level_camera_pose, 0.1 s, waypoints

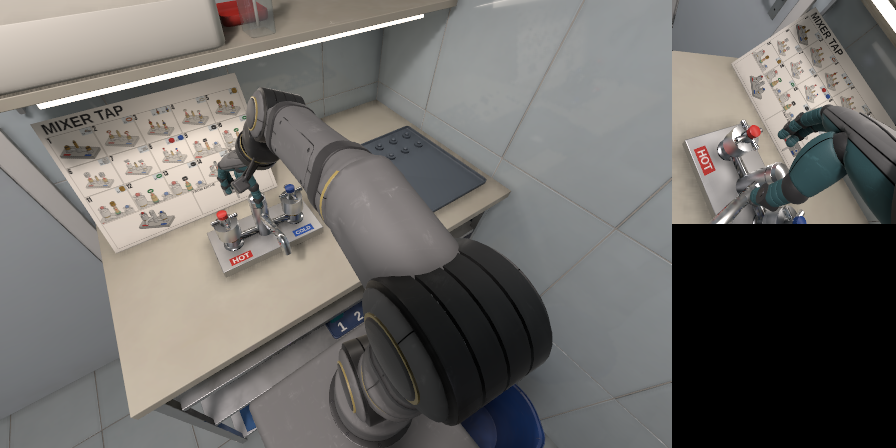R -170 394 403, -1 100 1, -82 -1 57, 60, tips 13 3 105, 20 75 106, 5 75 105. Base. Head -34 50. Camera 593, 0 76 64, 100 0 0
R457599351499600501418499557060t500500500i500500500m500500500 B500500500 E500500

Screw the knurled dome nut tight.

R469593347500600500432500573060 E499500
